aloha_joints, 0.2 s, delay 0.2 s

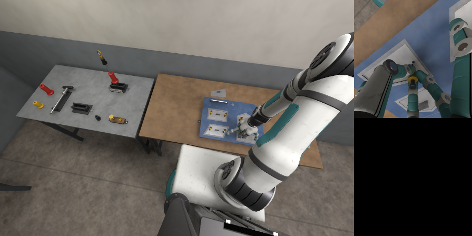R joints 22 39 130 0 11 -24, 403 -135 70, 0 0 -100, 100 4 0, 6, tips 0 -9 144, 90 -29 145, 6 9 146, -8 11 146, -89 -29 145. Torso joints 837. Base. Camera 3 200 922, 43 10 -90, 22 -98 0
[0.377, 0.686, 2.268, -0.007, 0.187, -0.411, 0.04, 0.000, -0.009, 0.144, 0.090, -0.029, 0.145, 0.006, 0.009, 0.146, -0.008, 0.011, 0.146, -0.089, -0.029, 0.145, 0.837, 0.000, 0.000, 0.000]

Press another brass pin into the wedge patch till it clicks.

[0.376, 0.671, 2.278, -0.006, 0.192, -0.411, 0.05, 0.000, 0.012, 0.129, 0.089, -0.029, 0.145, -0.007, -0.009, 0.132, 0.005, -0.008, 0.132, -0.088, -0.028, 0.145, 0.837, 0.000, 0.000, 0.000]
